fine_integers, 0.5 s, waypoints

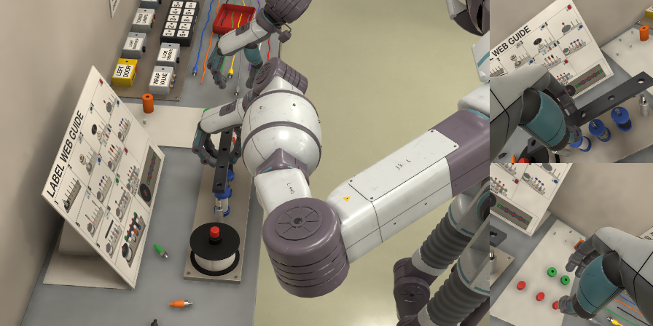R 563 -264 1006, 0 1 -100, 100 -1 0, 47, tips 22 25 153, 33 91 154, 9 92 155. L 565 28 1014, 0 -2 -100, -100 1 0, 20, tips 22 -37 153, 30 -78 154, 6 -78 155. Base. Camera 438 1240 2088, 5 -74 -67, -100 -8 2
56339,-26440,100613,-22232,-22116,-86,4676,2170,2451,15349,3343,9140,15423,889,9194,15487,56531,2838,101415,22001,-22159,257,2036,2165,-3699,15272,2993,-7766,15428,560,-7784,15452,0,0,0

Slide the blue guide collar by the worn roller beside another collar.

56360,-25502,100512,-22229,-22112,-75,4674,2182,2391,15294,3340,9172,15441,889,9189,15491,56502,6706,101443,21991,-22148,247,545,2347,-5742,14629,2959,-6441,14975,591,-7032,15190,3,17,1
